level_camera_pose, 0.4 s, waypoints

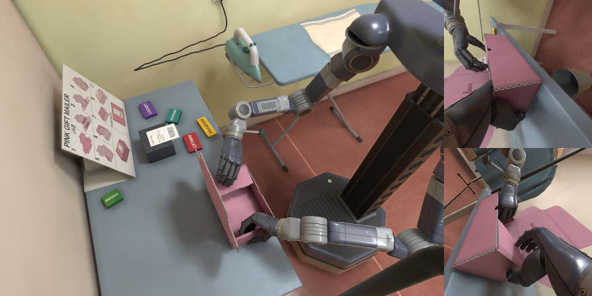R -16 880 502, -42 78 -46, 17 -43 -89, 54, tips 15 12 124, 21 81 125, 4 81 125, -12 81 122, -27 84 109. L 56 934 306, -62 70 -35, 43 -7 -90, 4, tips 15 -35 124, 18 -53 124, 4 -54 125, -12 -54 121, -29 -52 109. Base. Camera 954, -3 81 58, 100 3 0
R496720376458578454517457411054t500500500i500500500m500500500r500500500l500500500 L514733326438570465543493410004t500500500i500500500m500500500r500500500l500500500 B500500500

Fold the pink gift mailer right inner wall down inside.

R495723374456586473522482404041t501512499i500494500m500497500r500498500l500497500 L514735326436569465543494410000t502467483i502518492m501508496r500502499l500502499
